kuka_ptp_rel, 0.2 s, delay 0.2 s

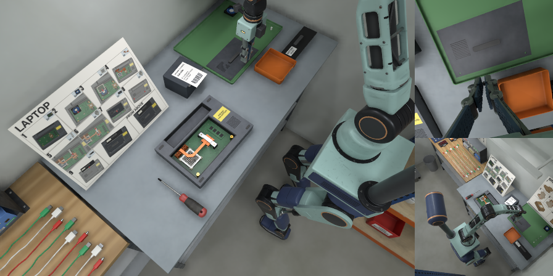R joints 13 32 -1 99 1 50 -12, 519 -122 85, -1 0 -100, -5 -100 0, 7. Torso joints 355. Base. Camera 179 574 884, 27 -36 -89, -79 -61 0

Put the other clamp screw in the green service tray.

PTP_REL {A1 4.16, A2 3.27, A3 -0.29, A4 -5.93, A5 0.25, A6 2.66, A7 -4.44}
GRIP(0.4)
